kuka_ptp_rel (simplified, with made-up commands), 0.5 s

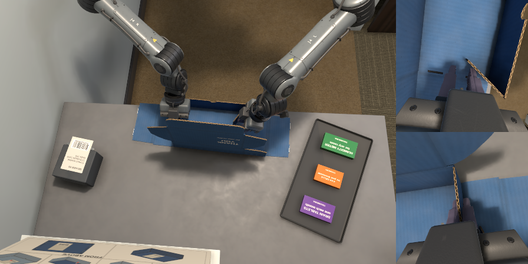R joints 101 20 -115 90 -54 -20 155, 640 -87 821, 55 3 -83, 6 -100 0, 7. L joints 104 29 -117 78 -56 28 57, 594 139 839, 0 -34 -94, -100 -2 1, 24. Torso joints 275. Base. Camera 1014 114 1903, -33 -11 -94, -16 99 -6

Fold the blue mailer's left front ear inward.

R: PTP_REL {A1 0.02, A2 0.07, A3 -0.01, A4 0.06, A5 -0.02, A6 0.00, A7 -0.01}
R: GRIP(6.3)
L: PTP_REL {A1 -1.18, A2 5.13, A3 0.64, A4 -4.04, A5 3.00, A6 6.81, A7 -6.21}
